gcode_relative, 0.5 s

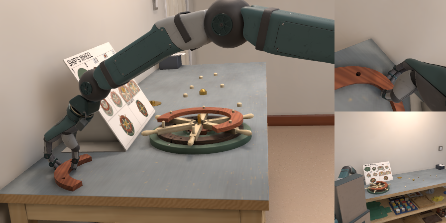R 591 -564 16, -8 -11 -99, 80 -60 0, 29, tips 15 24 124, 24 68 125, 6 68 125. Base. Camera 726 547 417, -35 -90 -25, -92 37 -7

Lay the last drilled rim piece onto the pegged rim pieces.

G91 G1 X-25.2 Y7.7 Z48.6 A0.0 B0.1 C-1.1 S13.2
M100 (thumb) 0.1 1.0 0.1
M100 (index) 0.2 -0.8 0.3
M100 (middle) -0.3 -0.7 -0.4
